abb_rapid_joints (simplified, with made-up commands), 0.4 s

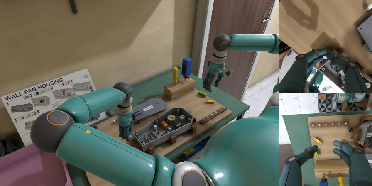R joints 122 96 -78 122 111 -93 -37, 415 -292 173, 0 1 -100, 0 100 1, 39, tips 0 -29 145, 12 28 147, -12 28 147. L joints 145 75 -114 119 -69 72 13, 442 200 113, -2 2 -100, 65 -76 -3, 2, tips 0 11 144, 12 -5 144, -12 -12 146. Torso joints 382. Base. Camera -51 397 736, 70 -38 -60, -53 -85 -7
T_ROB_R: MoveAbsJ [122.4,96.3,-78.0,121.6,111.0,-92.6,-36.9], v10, fine, tool0;
T_ROB_R: g_MoveTo 39.3;
T_ROB_R: Set_thumb [0.0,-28.6,145.3];
T_ROB_R: Set_index [11.5,27.6,146.8];
T_ROB_R: Set_middle [-11.5,27.9,146.7];
T_ROB_L: MoveAbsJ [144.8,75.2,-113.8,118.8,-68.6,72.0,13.5], v10, fine, tool0;
T_ROB_L: g_MoveTo 2.3;
T_ROB_L: Set_thumb [0.0,10.6,143.9];
T_ROB_L: Set_index [11.5,-5.4,144.0];
T_ROB_L: Set_middle [-11.5,-12.2,146.2];
Set_torso [381.6];
Set_base [0.0,0.0,0.0];

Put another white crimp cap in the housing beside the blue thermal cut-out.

T_ROB_R: MoveAbsJ [122.5,96.3,-77.9,121.6,111.0,-92.7,-36.9], v10, fine, tool0;
T_ROB_R: g_MoveTo 39.4;
T_ROB_R: Set_thumb [0.0,-28.0,145.3];
T_ROB_R: Set_index [11.5,27.0,146.7];
T_ROB_R: Set_middle [-11.5,28.0,146.6];
T_ROB_L: MoveAbsJ [146.8,66.9,-109.3,119.9,-65.5,72.5,6.3], v200, fine, tool0;
T_ROB_L: g_MoveTo 0.0;
T_ROB_L: Set_thumb [0.0,6.2,142.1];
T_ROB_L: Set_index [11.5,-6.0,144.0];
T_ROB_L: Set_middle [-11.5,-5.5,143.4];
Set_base [-0.2,-0.2,0.0];
